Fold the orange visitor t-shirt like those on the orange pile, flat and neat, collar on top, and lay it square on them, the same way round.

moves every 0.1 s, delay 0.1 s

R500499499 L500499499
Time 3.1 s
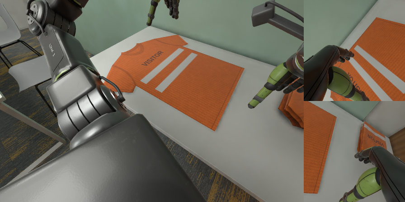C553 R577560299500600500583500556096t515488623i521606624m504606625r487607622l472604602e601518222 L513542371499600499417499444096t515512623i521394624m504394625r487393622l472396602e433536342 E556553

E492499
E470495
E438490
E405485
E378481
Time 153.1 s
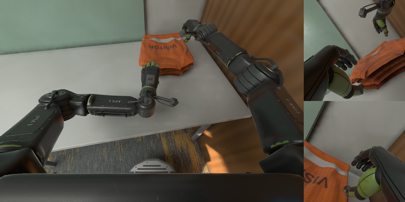C556 R552594429488584554493445583050t515514624i521579626m504579625r488579621l472581609e580565310 L508608356510563577493578437050t515486625i521421625m504421625r487420622l472419609e425589300 E500556

L503509492502502500500
hold
hold
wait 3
L500499500
hold
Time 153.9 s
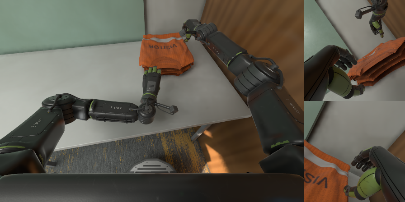C556 R552594429488584554493445583050t515514624i521579626m504579625r488579621l472581609e580565310 L509610354511562578492579439050t515486625i521421625m504421625r487420622l472419609e425590299 E500556

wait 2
Lt505498500i500496500m500499500
Lt530482498i501480498m500487502r500495500l500499500
Lt550460486i503460491m500462499r499483500l497491498
Lt546441468i505448477m500442487r497460494l493478492
Lt516435456i504460476m501447477r496448482l490470485
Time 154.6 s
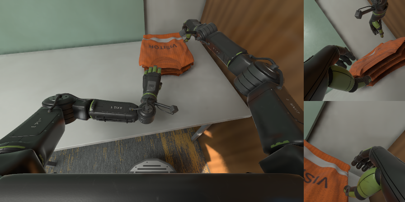C556 R552594429488584554493445583050t515514624i521579626m504579625r488579621l472581609e580565310 L509610354511562578492579439053t558459618i523388620m504392627r487407622l470412608e425590299 E500556

Lt488447462m501468479r497462482l492474483
Lt485473480i501493492
L499499500t491491494i501497496m500494495r499492492l498492493
Lt495498500r499494493l499494494
Rt505503501i500504500m500501500 Lm500499499
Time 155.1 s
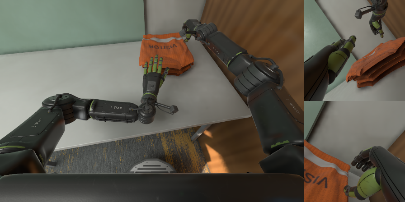C556 R552594429488584554493445583050t515514624i521579626m504579625r488579621l472581609e580565310 L509610354511562578492579439030t558397574i526357598m505347603r483360603l461381589e425590299 E500556

Rt529516499i501515499m500513502r500505501l500501500
Rt549539487i503542489m500538500r499519502l497509498 Lr500499499
Rt547558469i505550479m500558487r497545491l493522492
Rt518566456i504539478m500553477r496549483l491527487
Rt491553462i503522482m500532479r497537480l492527482
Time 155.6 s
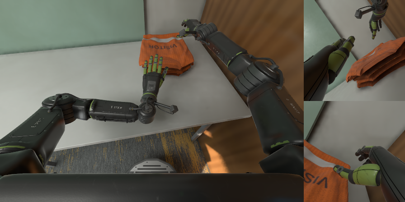C556 R552594429488584554493445583052t572562604i525627611m504631620r485614618l467598604e580565310 L509610354511562578492579439030t556396574i527356597m505346602r482355597l460377585e425590299 E500556

Rt485529478i501510491l495518486
Rt489511493i501505495m500505495r499509491
Rt493503500i500502498r499506494l499505495
R502499496 L496499502
R507500493t498501500 L489498507498500500500
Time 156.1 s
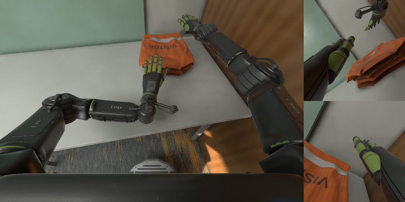C556 R552594429488584554493445583030t558603574i527643597m504652603r483643599l460621587e580565310 L509610354511562578492579439030t556396574i527356597m505346602r482355597l460377585e425590299 E500556

R513501490499500499500 L480498514496501501500
R518503486498500498500 L473499521495501501500e475484498
R520505484498500498500 L469500524494501501500e474480498
R520508483498500499500t501500500 L469500524493501501500
R519509483498500499500 L470501523493501501500
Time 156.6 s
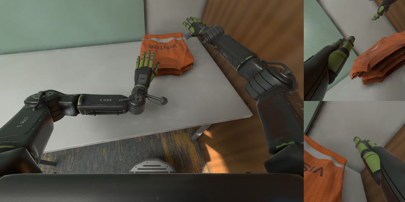C556 R560596424490585552492447585029t556604574i527643597m504653602r482645597l460623585e589567306 L498611363511568573490574433030t556396574i527356597m505346602r482355597l461377585e415584298 E500556

R519510483498500498500t499500500 L472501521493502501500
R518512482498500498500t497501500 L474502520493502501500
R517513482497500499500t496501500 L475503520493501501500e487485498
R516514482497500499500t499500500 L476504519493501501500e491485500
R515515483498499498500 L478504518494501501500e492486500
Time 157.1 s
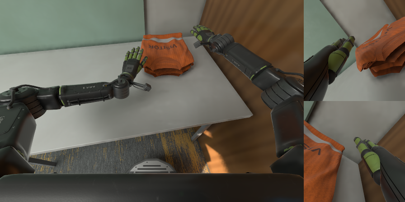C556 R570603415493587549491451587028t554605574i527643597m504653602r482645597l460623585e601570299 L484613375511577563486564424030t556396574i527356597m505346602r482355597l461377585e405576296 E500556

R514515482498499498500 L479504517494501501500e494489500
R513516482498500499500 L480504516493501501500
R513517480498500499500 L481506516493501501500
R513519478497500499500 L482509516493500502500
R513522478497500500500 L483512515492500502500
